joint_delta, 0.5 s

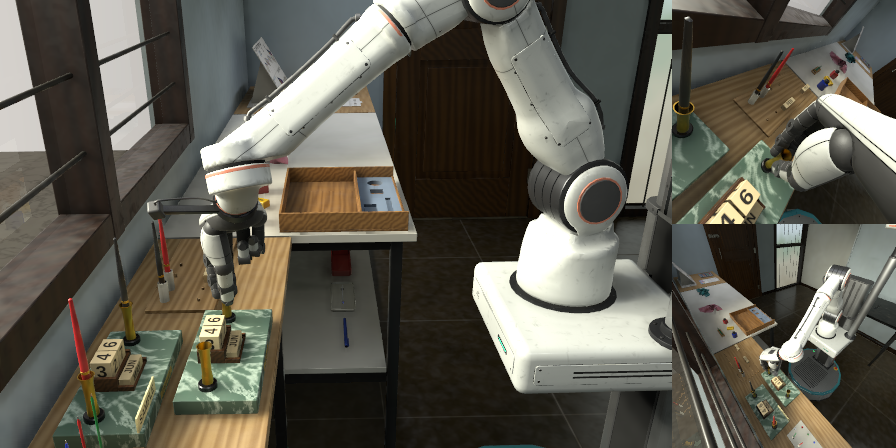R joints -12 25 104 -64 68 95, 631 -15 85, -1 0 -100, 26 -97 0, 3, tips 20 54 176, 34 77 178, 9 78 178, -14 59 88, -31 58 79. Torso joints 478. Base. Camera 458 903 592, -2 -92 -39, -100 2 -1

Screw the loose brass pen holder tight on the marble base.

R500500500500500501497t510515496i490496496m499487500r500500499l500500500
